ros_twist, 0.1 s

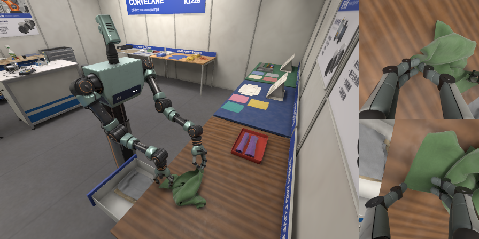R 534 -160 839, 3 1 -100, 88 48 3, 48, tips 0 -33 146, 12 32 146, -12 32 147. L 684 21 910, 35 -29 -89, -45 -88 11, 0, tips 0 7 147, 12 -6 146, -12 -8 148. Base. Camera 978 -605 1716, -49 68 -55, 82 57 -2

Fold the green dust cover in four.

right_twist: {linear: {x: -0.004, y: 0.015, z: -0.011}, angular: {x: 0.00, y: 0.01, z: 0.70}}
right_gripper: {position: 0.046}
right_thumb: {thumb_x: 0.000, thumb_y: 0.025, thumb_z: 0.005}
right_index: {index_x: 0.000, index_y: 0.000, index_z: 0.000}
right_middle: {middle_x: 0.000, middle_y: -0.021, middle_z: 0.001}
left_twist: {linear: {x: 0.000, y: 0.000, z: 0.000}, angular: {x: 0.00, y: 0.00, z: 0.00}}
left_gripper: {position: 0.000}
left_thumb: {thumb_x: 0.000, thumb_y: 0.000, thumb_z: 0.000}
left_index: {index_x: 0.000, index_y: 0.000, index_z: 0.000}
left_middle: {middle_x: 0.000, middle_y: 0.000, middle_z: 0.000}
cmd_vel: {linear: {x: 0.000, y: 0.000}, angular: {z: 0.00}}
